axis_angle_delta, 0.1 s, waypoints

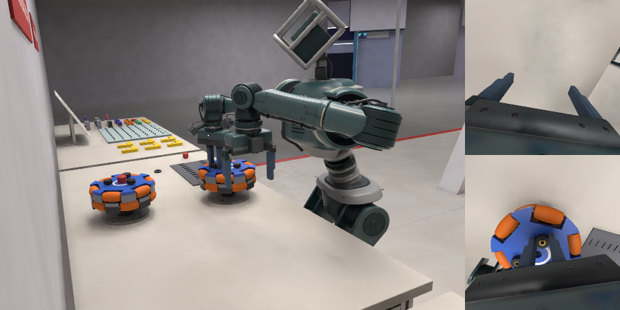R 400 -2 118, 0 0 -100, 69 -73 0, 25. L 361 339 173, 0 -1 -100, -96 -27 0, 110. Base. Camera 566 1235 480, -17 -95 -26, -98 19 -4

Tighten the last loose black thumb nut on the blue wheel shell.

right position: 0.0 0.0 0.0; rotation: 0.10 -0.04 -0.99 4.5; gripper: 0.0
left position: 0.0 0.0 0.0; rotation: 0.59 -0.01 -0.81 0.8
base: 0.0 0.0 0.0
